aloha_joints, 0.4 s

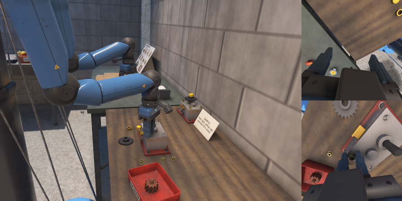R joints -25 5 88 0 -93 -113, 432 -52 87, 0 0 -100, 67 75 0, 21. L joints 23 -1 111 0 -109 -67, 395 347 171, 0 0 -100, -70 -71 0, 94. Torso joints 823. Base. Camera 257 -781 517, 22 91 -36, 97 -22 4
[0.397, -0.023, 1.932, 0.002, -1.906, -1.177, 1.00, -0.434, 0.087, 1.543, -0.001, -1.627, -1.979, 0.22, 0.823, 0.000, 0.000, 0.000]

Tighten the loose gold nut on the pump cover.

[0.397, -0.023, 1.932, 0.002, -1.906, -1.177, 1.00, -0.434, 0.088, 1.542, 0.001, -1.629, -2.704, 0.00, 0.823, 0.000, 0.000, 0.000]
